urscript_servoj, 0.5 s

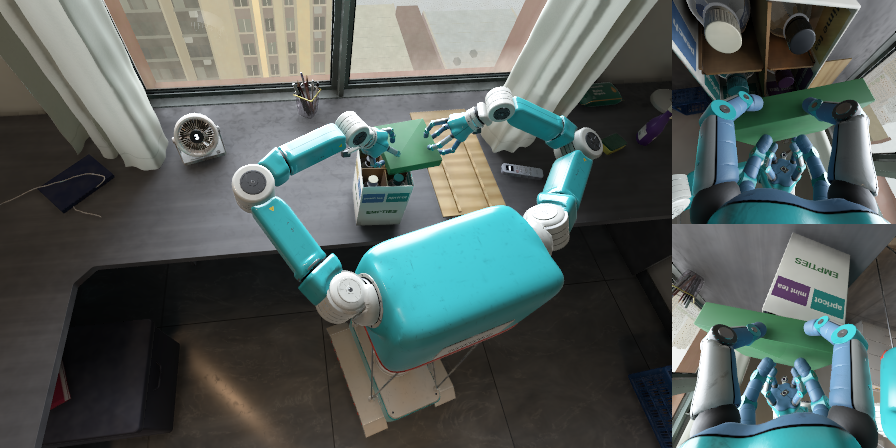R joints 64 71 -33 121 101 -70 -69, 434 -173 1069, 27 60 -76, -73 64 24, 47, tips 0 -34 123, 37 0 123, 0 27 121, -26 0 122. L joints 99 47 -72 104 -75 50 112, 449 -31 1068, 13 -65 -75, 85 46 -25, 51, tips 0 35 123, 38 0 123, 0 -29 122, -29 0 122. Torso joints 394. Base. Camera -191 412 1930, 45 -21 -87, -35 -93 4
servoj([1.1130, 1.2365, -0.5806, 2.1158, 1.7709, -1.2255, -1.2032]) # right
rq_move(159) # right
set_thumb([0.000, -0.034, 0.123]) # right
set_index([0.037, 0.000, 0.123]) # right
set_middle([0.000, 0.027, 0.121]) # right
set_ring([-0.026, 0.000, 0.122]) # right
servoj([1.7330, 0.8186, -1.2653, 1.8091, -1.3040, 0.8772, 1.9490]) # left
rq_move(152) # left
set_thumb([0.000, 0.035, 0.123]) # left
set_index([0.038, 0.000, 0.123]) # left
set_middle([0.000, -0.029, 0.122]) # left
set_ring([-0.029, 0.000, 0.122]) # left
set_torso([0.394])
set_base([0.000, 0.000, 0.0000])

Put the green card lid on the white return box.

servoj([1.1442, 1.2014, -0.6157, 2.1695, 1.6903, -1.2026, -1.0733]) # right
rq_move(144) # right
set_thumb([0.000, -0.035, 0.123]) # right
set_index([0.034, 0.000, 0.123]) # right
set_middle([0.000, 0.033, 0.123]) # right
set_ring([-0.031, 0.000, 0.123]) # right
servoj([1.6898, 0.8465, -1.2391, 1.8164, -1.2640, 0.8832, 1.8533]) # left
rq_move(147) # left
set_thumb([0.000, 0.034, 0.123]) # left
set_index([0.036, 0.000, 0.123]) # left
set_middle([0.000, -0.033, 0.123]) # left
set_ring([-0.032, 0.000, 0.123]) # left
set_base([-0.001, 0.000, 0.0000])
